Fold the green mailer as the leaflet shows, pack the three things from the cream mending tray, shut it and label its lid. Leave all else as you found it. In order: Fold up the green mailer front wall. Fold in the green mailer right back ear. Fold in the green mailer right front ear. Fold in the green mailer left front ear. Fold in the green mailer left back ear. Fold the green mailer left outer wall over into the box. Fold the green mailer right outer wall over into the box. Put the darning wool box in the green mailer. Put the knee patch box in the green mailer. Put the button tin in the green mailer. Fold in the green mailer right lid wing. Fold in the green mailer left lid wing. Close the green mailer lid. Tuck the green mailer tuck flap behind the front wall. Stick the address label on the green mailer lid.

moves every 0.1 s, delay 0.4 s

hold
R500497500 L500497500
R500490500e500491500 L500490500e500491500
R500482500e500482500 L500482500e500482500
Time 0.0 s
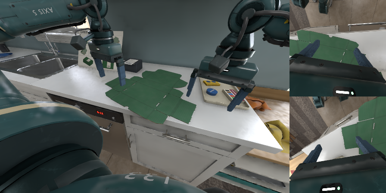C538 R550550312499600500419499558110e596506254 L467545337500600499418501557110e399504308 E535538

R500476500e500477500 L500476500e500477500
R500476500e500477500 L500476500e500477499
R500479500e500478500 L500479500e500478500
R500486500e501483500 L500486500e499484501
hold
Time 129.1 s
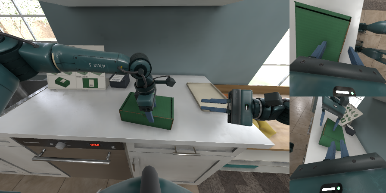C537 R553557320411523540514431571016e634537232 L508577324522597505481509402070e422513307 E502537

R495499506500495491528 L500490500
R491497512500490483500 L500477500
R490496517500488477500 L495470505497496498500
R489495521500487473500 L484471510492489494500
R487494524501487470500e475524581 L473476518488481490464
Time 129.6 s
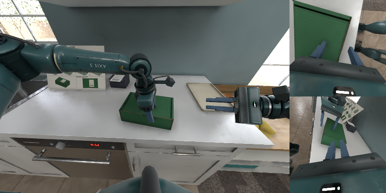C537 R554555320412530537510435575018e634535232 L508576324522597503481508402070e422514308 E502537

R485495524501486468500 L465485524484475487500
R486494523500485467500 L461491526482471485500
R486494523500484467500 L459494528481469483500e458519482
R486494521501484468500e457467554 L458494529481469483500
R488495518501486471500e463459538 L458494529481469484500e479510489
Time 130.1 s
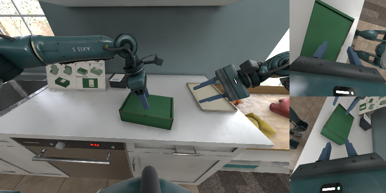C537 R549553330427565520466440572044e628553260 L500563329532595496501496400059e414513304 E502537

R492496513500490478500e473464523 L459494528481469484500e470520480
R498498506500495489500e487482509 L459493527482468483500e471520479
L458494528482469484500e476516480
R501501500 L459494528481469484500e480512480
L460493529481469484500e483510481
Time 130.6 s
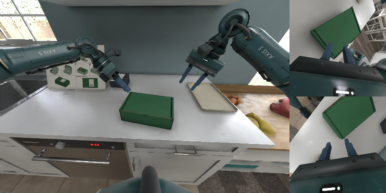C537 R542549341473596506421474555044e604535294 L476558346566575494549451428034e390524293 E502537

R499500500 L459494529481469484500
L459493528482469484500
L459493528482469483500
L459495529482469483500
L459497531482468484500
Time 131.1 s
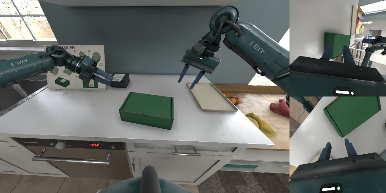C537 R542549342475597506419476554044e603534295 L454555362583553516555418485034e380531283 E502537

L467505533488471488500
L482519535500478494500
L498530533509487501500
L510531524513496507500
L512524514512501508500
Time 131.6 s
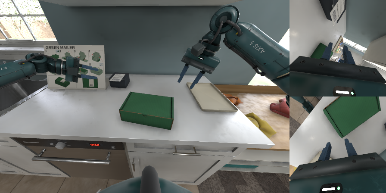C537 R541549342475597506419476554044e603534295 L432553378578539549523409536034e376534277 E502537

L508512505
hold
hold
hold
L506509506501500493500
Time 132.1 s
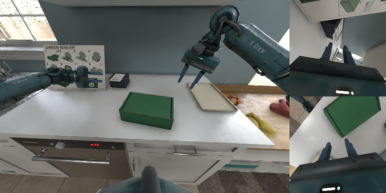C537 R541549342475597506419476554044e603534295 L434566389570534563525406523034e378540281 E502537

L512518511501499487500
L513522513500498485500
L513517513501499487500
L513511512502499492500
L513507512502499496500
L513503512502500498500
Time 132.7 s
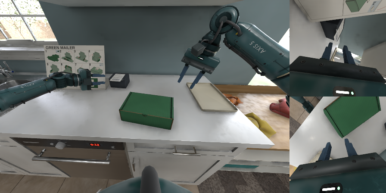C537 R541549342475597506419476554044e603534295 L438571392573525564513404523034e381548284 E502537

L513502511502500500500
L508501507
L503500502
hold
hold
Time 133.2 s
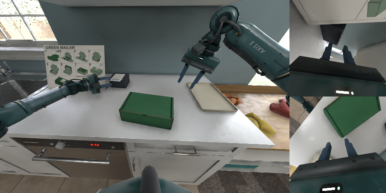C537 R541549342475597506419476554044e603534295 L445575398575515565502402520034e388555290 E502537

hold
L500500500500500500466
hold
hold
hold
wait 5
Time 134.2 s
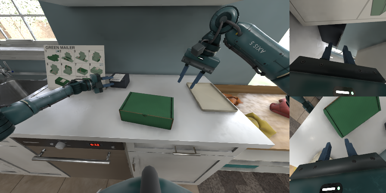C537 R541549342475597506419476554044e603534295 L446575399574515565503402519031e389555291 E502537

hold
hold
hold
hold
hold
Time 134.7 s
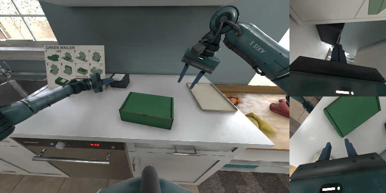C537 R541549342475597506419476554044e603534295 L446574400574514565502402518000e389555291 E502537

L500504498
L499502496
L499500493499500500500
L499498490
L498495488501500500500
L498493490
L498492488502501500500
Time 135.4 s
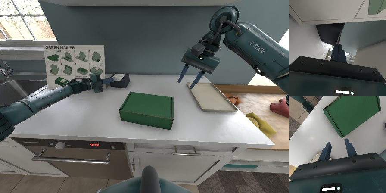C537 R541549342475597506420476554044e603534294 L446574399574514565502402518000e388555290 E502537

L498489483502501500500
L497486478503500500500
L497481474503500500500e482490478
L497479473503500499500e482487476
L497478474503500499500e485488479
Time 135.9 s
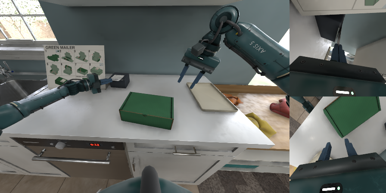C537 R541549342475597506420476554044e603534295 L445571393575512565502401516000e382554284 E502537

L498485482e490494484
L499492492
hold
hold
hold
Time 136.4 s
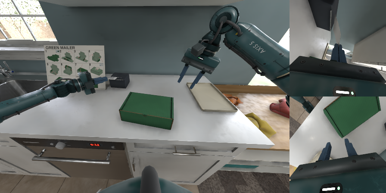C537 R541549342475597506419476554044e603534295 L443561379574508566502401511000e374549273 E502537

L514496491500502500500
L530492481500503500500
L540490474500504500500
L543490471500504500500
L544491469500504500500
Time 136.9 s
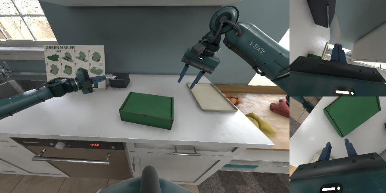C537 R541549342475597506419476554044e603534295 L444560378575508566501401511000e374548272 E502537

L544492466501504500500
L542495464501503500500
R498501501500499500500 L541497463500502500500
R486505503500496497500e492491505 L540499462
R473509507500492494500e481482511 L539501460501501500500
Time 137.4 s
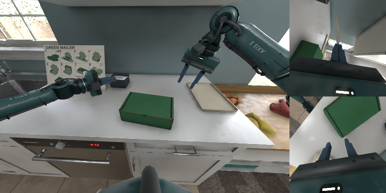C537 R541549342475597506419476554044e603534295 L466555363579508561502401510000e373545273 E502537

R464510509500488491500e468478517 L538502459
R460512510499487490500e461480518 L538502459
R459512510500487490500e456482518 L536503462
R460512510500487491500e454488516 L530507468501500499500
R463511509500488491500 L519515479
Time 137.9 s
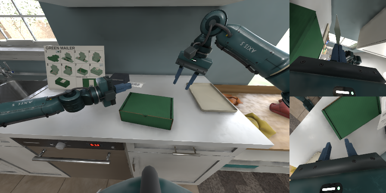C537 R535552343479598504415479549044e598530297 L485554344581507559503400509000e375542276 E502537

R470509508500490493500 L508520490502501499500
R483505504500494496500 L503514497
R495502501 L501505500
hold
R500500500
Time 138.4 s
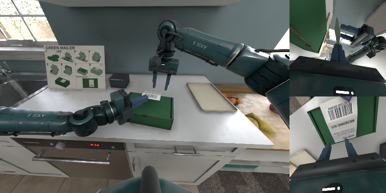C537 R513558349498600500403498526044e571522307 L502559326581506559502400508000e383548287 E502537

hold
hold
R500509501502500500500 L500505507
R501518502503500499500 L500509513
R501522502503500499500 L500513511
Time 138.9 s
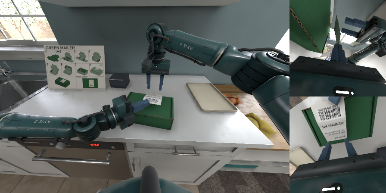C537 R510559349500600500403500522044e569522307 L502561326581505558501400507000e383549287 E502537

R501521502504500499500 L500515504
R500519501 L500515500
R500517501502500500500 L500514499
R500513501 L500513499
R500509500 L500511499
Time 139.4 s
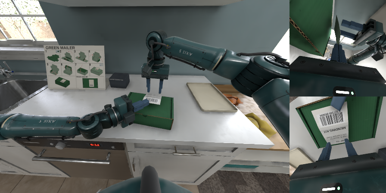C537 R510566350501600504403500522044e571526307 L502565330581505558501400507000e384553286 E502537

R500508500 L500507499
R500509500
hold
L500500500500500501500
hold
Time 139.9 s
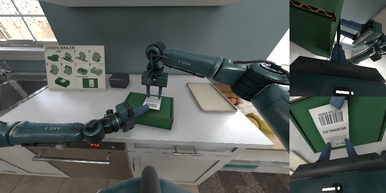C537 R510574350501600507403500522044e573529308 L502572329581505558501400507000e384558285 E502537

hold
L500499500500500500514
hold
L500499500
R500505500500500499500 L500502500
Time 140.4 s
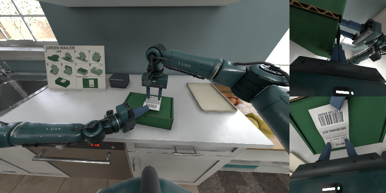C537 R510574351501600507403499522044e573530308 L502572329581505558502400507000e384557286 E502537

hold
L499502500
L494501496
L487501493499500500500
L482501494498500500500
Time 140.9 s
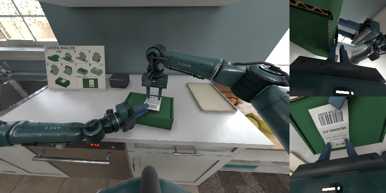C537 R510574351501600507403499523044e573530308 L502571330581505558502400506013e384557286 E502537

L480501499496500501500
L477502506494500502500
L476502513493500502486
L483503521492500502500
L491505525491500502500
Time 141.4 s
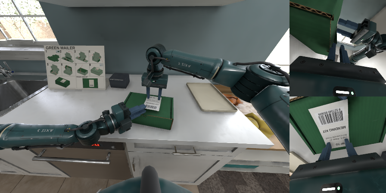C537 R510574351501600507403499523044e573530308 L497571327581506558502400508014e379554280 E502537

L497506519494500501500
L499508510497499500500
L499510505
R500505498 L500510502
R498505489 L500510502499500501500
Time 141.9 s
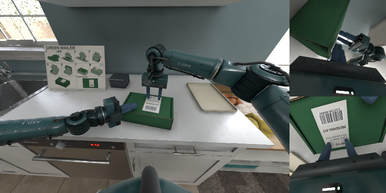C537 R510574351501600507403499523044e573530308 L489572335581516556505402521000e376548277 E502537

R495506478498500500500
R493506472
R492506470497499500500
R492506470
R492506471497500500500
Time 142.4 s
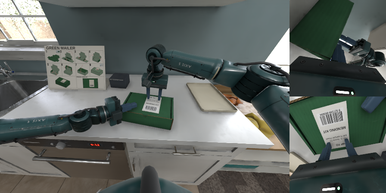C537 R510574348501600508403499523044e574530308 L489574337581517556505403522000e376550278 E502537

R492507471
R493506473497499500464
R495506482496499500500
R497505492496500500500
R499505498496500500500
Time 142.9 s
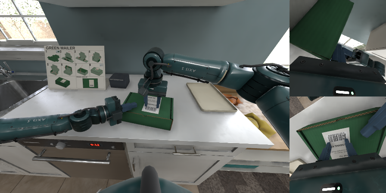C537 R506575334500600506403499524044e576530307 L489574337581517556505403522000e376550278 E502537

R501504501496500500500
R502504507495500500500
R504505515495500500500
R506505523497500500500
R508505528498500500500
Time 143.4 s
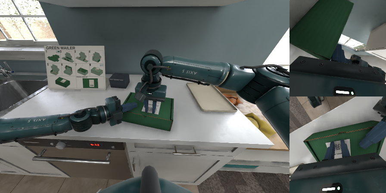C537 R504575328500600503403499523015e576530308 L489574337581517556505403522000e377550278 E502537

R508505530 L498509500
R508504531500501499500
R507504530
R507504530
R507504529
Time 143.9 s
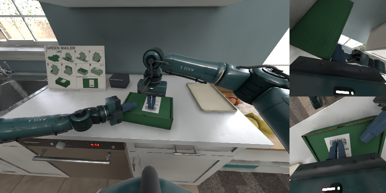C537 R506575335498600496402499522005e575531308 L489574338581517557505402521000e377550278 E502537

R507504527500500500500
R505504519
hold
R502505505501501499500
hold
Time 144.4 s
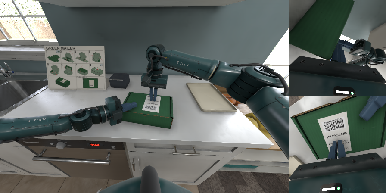C537 R509574350499600495403500522005e569531309 L489574338581517557505402521000e377550278 E502537

R502502503 L499507500
R502489503 L498496500
R503473501500501500500 L495484502498500501540
R509465493502502502500 L484476507500500500540
R519468486504504504540 L473477511501500500540
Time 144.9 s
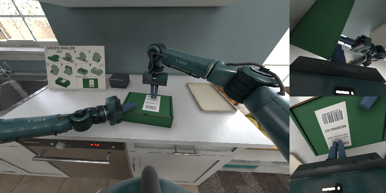C537 R510574352498600495403500523005e569531309 L489574338581517557505402521000e377550278 E502537

R531475481505506506540 L464479517501500500540
R537481477505507507540 L459480520501500500540
R540483475505508508540 L456480520501500500539
R540483474505508509540 L456480520501500500500
R541483474505508508500 L460482518501500500500
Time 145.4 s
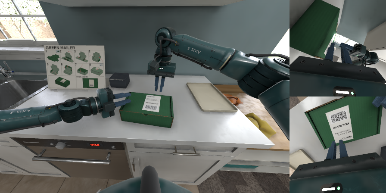C537 R519559347493600500404493528021e581525305 L478564342581517557505403522031e372540270 E502537

R541483474505508508500 L467486515501500500500
R541483474506508508500e545503457 L480492509
R541484474505508508500 L494497503
R537485476505507508500
R530488481504506506500
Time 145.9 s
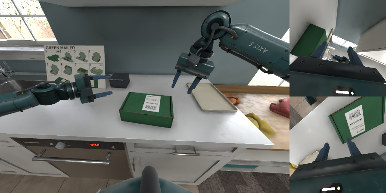C537 R540550334479597513412476540066e609527289 L456554352581516557505402521070e368536260 E502537

R517493489502504503500
hold
R500500500
hold
L500500500
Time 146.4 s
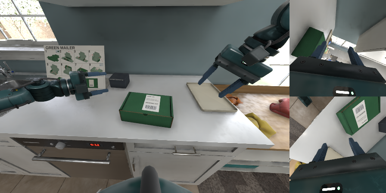C537 R557543323471592524420462547070e623529271 L455553353581516557505402520070e368536260 E502537

hold
hold
hold
hold
hold
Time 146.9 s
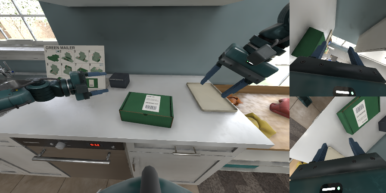C537 R557543323471593524421462548070e624529269 L455553353581516557505402520070e368536260 E502537

hold
hold
hold
hold
hold
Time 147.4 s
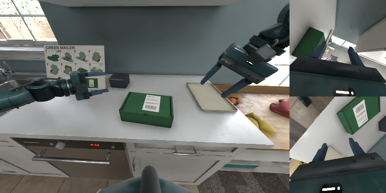C537 R557543323471593524421462548070e624529269 L455553353581516557505402520070e368536260 E502537

done
